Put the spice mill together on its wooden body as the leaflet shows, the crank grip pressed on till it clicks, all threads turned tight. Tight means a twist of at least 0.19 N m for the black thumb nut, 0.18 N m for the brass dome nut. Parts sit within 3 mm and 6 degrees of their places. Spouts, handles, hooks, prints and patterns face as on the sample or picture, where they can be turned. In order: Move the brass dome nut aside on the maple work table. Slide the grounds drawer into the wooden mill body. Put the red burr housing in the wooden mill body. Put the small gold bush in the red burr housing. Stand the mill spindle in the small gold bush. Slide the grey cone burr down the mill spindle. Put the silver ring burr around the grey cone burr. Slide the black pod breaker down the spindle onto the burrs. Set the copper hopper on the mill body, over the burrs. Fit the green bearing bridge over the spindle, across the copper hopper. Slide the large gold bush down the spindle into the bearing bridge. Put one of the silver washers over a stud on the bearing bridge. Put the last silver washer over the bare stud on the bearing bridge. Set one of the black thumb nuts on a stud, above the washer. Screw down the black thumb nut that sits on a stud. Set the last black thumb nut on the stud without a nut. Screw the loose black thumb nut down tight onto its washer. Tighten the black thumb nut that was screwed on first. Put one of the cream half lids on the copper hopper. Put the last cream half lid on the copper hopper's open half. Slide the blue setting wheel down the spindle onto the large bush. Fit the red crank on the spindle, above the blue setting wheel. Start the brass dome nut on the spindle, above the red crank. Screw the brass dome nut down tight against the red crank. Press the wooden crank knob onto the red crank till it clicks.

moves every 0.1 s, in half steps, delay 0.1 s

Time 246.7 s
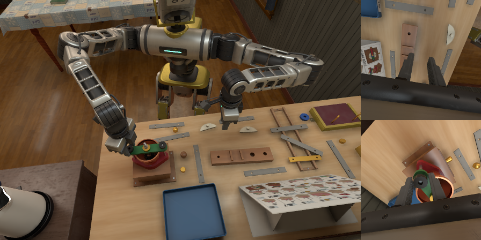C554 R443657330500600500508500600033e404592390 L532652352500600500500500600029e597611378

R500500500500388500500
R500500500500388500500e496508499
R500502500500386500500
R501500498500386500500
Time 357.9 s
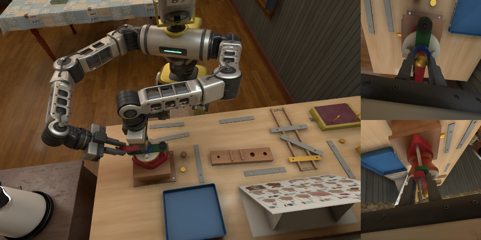C554 R440653329570571509487500599022e387616394 L459649332500600500501500400026e526602356

hold
L500500500500524500500
L500500500500568500500
L500500500500600500500
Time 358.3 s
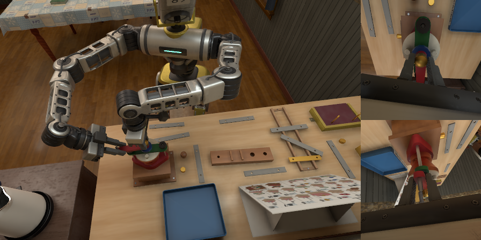C554 R440653329570571509487500599022e387616394 L459649332500600500479500402026e526602356

L500500500500612500500
L500500500500612500500
L500500500500612500500
L500500500500612500500
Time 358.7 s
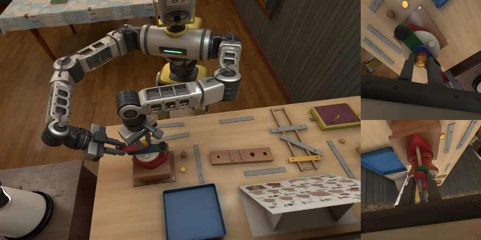C554 R440653329570571509487500599022e387616394 L459649332500600500414500449026e526604356

L500500500500614500500
L500500500500614500500
L500500500500612500500
L500500500500612500500
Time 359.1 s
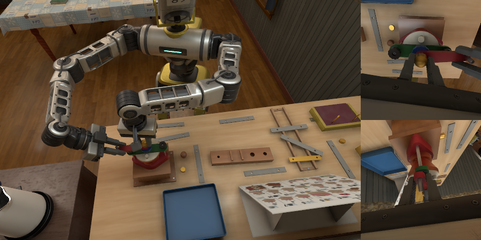C554 R440653329570571509487500599022e387616394 L459649332500600500404500528026e526605355

L500500500500612500500
L500500500500612500500
L500500500500612500500
L500500500500614500500
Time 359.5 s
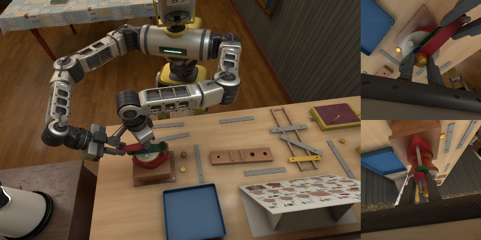C554 R440653329570571509487500599022e387616394 L459649332500600500455500589026e526606355

L500500500500614500500
L500500500500612500500
L500500500500612500500
L500500500500612500500
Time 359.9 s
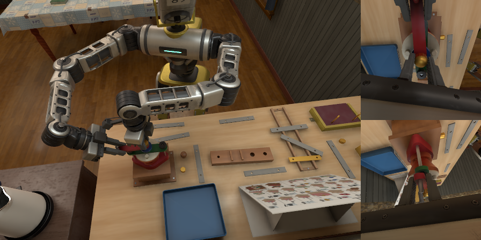C554 R440653329570571509487500599022e387616394 L459649332500600500545500589026e526607355

L500498500500612500500
L500498500500612500500
L500498500500614500500
L500498500500614500500
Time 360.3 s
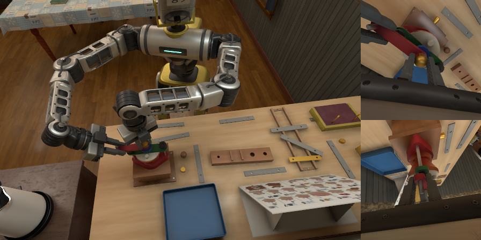C554 R440653329570571509487500599022e387616394 L459649332500600500593500538026e526608355

L500498500500612500500
L500498500500612500500
L500498500500612500500
L500498500500612500500
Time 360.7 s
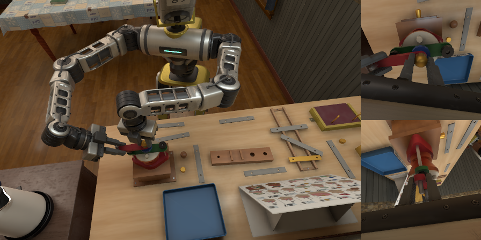C554 R440653329570571509487500599022e387616394 L459649332500600500586500449026e526609355

L500498500500612500500
L500498500500588500500
L499498502500546500500
hold
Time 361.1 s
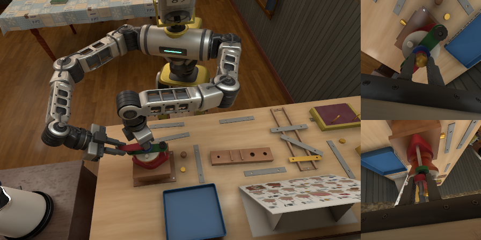C554 R440653329570571509487500599022e387616394 L459649332500600500551500414026e525609355

hold
L500498500
L500498500500500500510
L500498500500500500506
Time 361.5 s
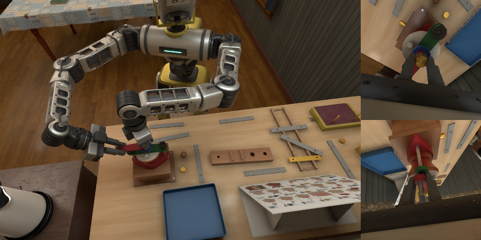C554 R440653329570571509487500599022e387616394 L459649332500600500550500413036e525609355

hold
hold
L500500500500476500500
L502500501500434500500
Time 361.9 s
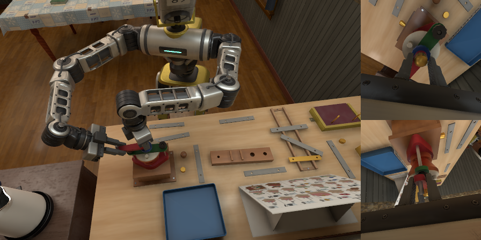C554 R440653329570571509487500599022e387616394 L459649332500600500561500421032e525609355

L500500500500404500500
L500500500500394500500
L500500500500392500500
L500500500500390500500
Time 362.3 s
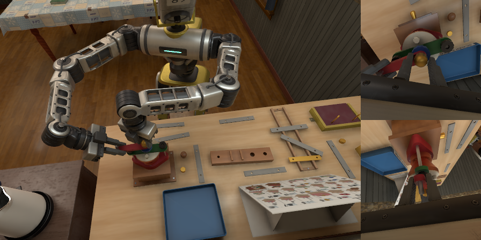C554 R440653329570571509487500599022e387616394 L459649332500600500599500486032e525608355

L500500500500390500500
L500500500500392500500
L500500500500392500500
L500500500500392500500
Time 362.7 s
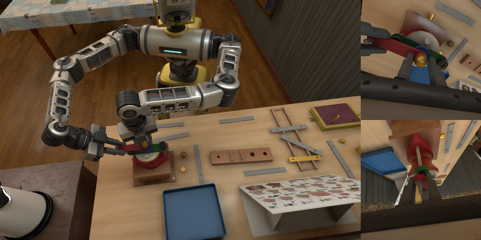C554 R440653329570571509487500599022e387616394 L459649332500600500585500552032e525608355

L500500500500392500500
L500500500500392500500
L500500500500392500500
L500500500500392500500
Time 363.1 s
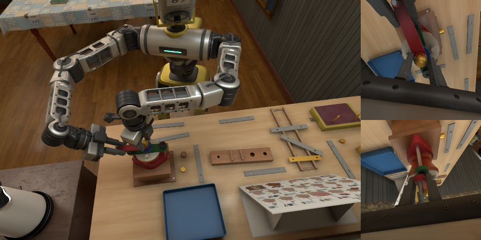C554 R440653329570571509487500599022e387616394 L459649332500600500523500597032e526607355

L501500498500392500500
L501500498500392500500
L500500500500392500500
L500500500500392500500
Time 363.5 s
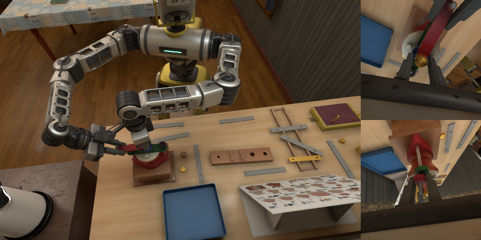C554 R440653329570571509487500599022e387616394 L459649332500600500447500585032e526606355

L500500500500392500500
L500500500500392500500
L502500501500392500500
L502500501501392498500
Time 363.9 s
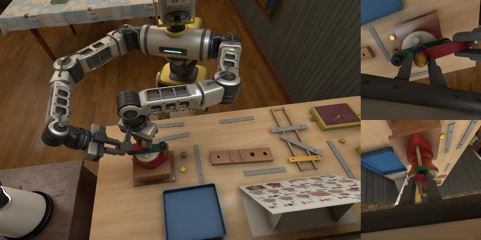C554 R440653329570571509487500599022e387616394 L459649332500600500402499522032e526605355

L500500500501392498500
L498500501500392500500
L500500500500392500500
L500500500500392500500
